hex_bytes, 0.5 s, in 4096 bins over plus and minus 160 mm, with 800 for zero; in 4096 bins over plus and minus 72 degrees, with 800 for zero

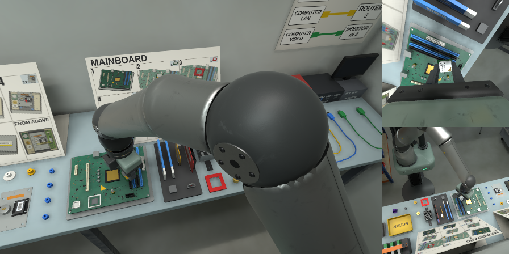R -142 599 312, 0 100 0, 68 0 -73, 30. Base. Camera 668, 5 78 63, 100 -6 0

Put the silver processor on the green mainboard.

6CF6608028087F5A36CC3800800800
